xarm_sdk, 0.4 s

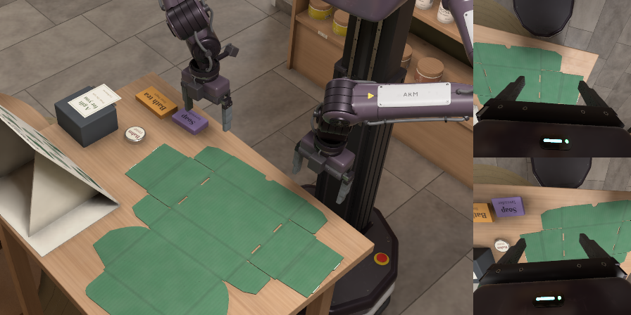R 363 -161 148, 0 7 -100, 0 100 7, 110. L 363 166 148, 0 -8 -100, -1 100 -8, 110. Base. Camera 1365 725 1385, -55 -43 -72, -64 76 3
right.set_servo_cartesian([363.0, -161.4, 147.9, 176.2, 0.0, -179.9])
right.set_gripper_position(850)
left.set_servo_cartesian([362.9, 165.7, 148.1, -175.7, 0.0, -179.7])
left.set_gripper_position(850)
base.move(0.0, 0.0, 0.0)

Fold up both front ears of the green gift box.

right.set_servo_cartesian([361.6, -164.9, 147.8, 175.9, 0.1, -180.0])
left.set_servo_cartesian([361.4, 162.2, 149.2, -175.9, 0.1, -179.7])
base.move(-0.5, -1.5, 0.0)
